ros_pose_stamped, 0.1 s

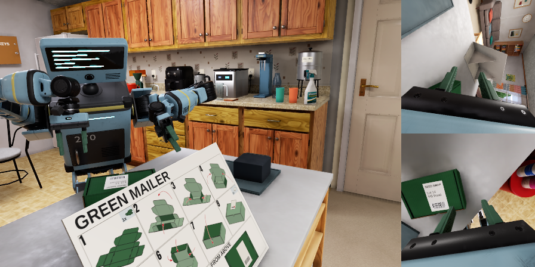R 541 -88 198, 17 -2 -99, -10 -99 0, 60. L 565 260 177, 89 9 -44, 45 -25 86, 50. Base. Camera 1512 -38 469, -89 37 -25, 39 92 -3
right_pose: {position: {x: 0.5406, y: -0.0885, z: 0.1977}, orientation: {x: 0.995, y: -0.051, z: 0.086, w: 0.006}}
right_gripper: {position: 0.0604}
left_pose: {position: {x: 0.5653, y: 0.2601, z: 0.1769}, orientation: {x: 0.656, y: 0.537, z: 0.443, w: 0.291}}
left_gripper: {position: 0.0500}
base: {forward: 0.0000, left: 0.0000, turn_left: 0.000}

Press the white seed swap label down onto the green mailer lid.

right_pose: {position: {x: 0.5406, y: -0.0954, z: 0.2017}, orientation: {x: 0.995, y: -0.051, z: 0.087, w: 0.009}}
left_pose: {position: {x: 0.5653, y: 0.2605, z: 0.1769}, orientation: {x: 0.656, y: 0.537, z: 0.444, w: 0.291}}
base: {forward: 0.0000, left: -0.0001, turn_left: 0.000}
